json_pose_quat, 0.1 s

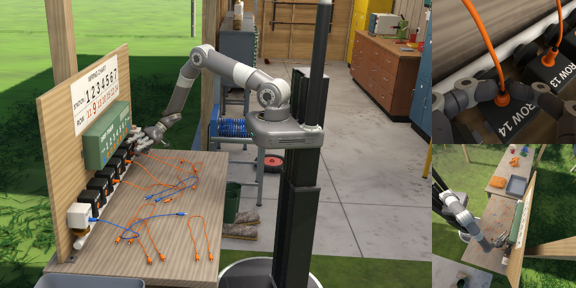R 667 -296 119, 69 39 -61, 17 73 66, 12, tips 0 -19 157, 30 117 163, 0 16 159, -30 118 163. Base. Camera 589 1739 1005, -15 -91 -38, -99 15 3
{"arm": {"position": [0.667, -0.296, 0.119], "rotation": [0.324, 0.207, 0.872, 0.303], "gripper": 0.012, "thumb": [0.000, -0.019, 0.157], "index": [0.030, 0.117, 0.163], "middle": [0.000, 0.016, 0.159], "ring": [-0.030, 0.118, 0.163]}, "base": [0.000, 0.000, 0.000]}

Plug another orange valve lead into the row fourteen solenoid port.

{"arm": {"rotation": [0.322, 0.207, 0.873, 0.303], "gripper": 0.027, "thumb": [0.000, -0.026, 0.159], "index": [0.030, 0.124, 0.158], "middle": [0.000, 0.023, 0.160], "ring": [-0.030, 0.125, 0.157]}}
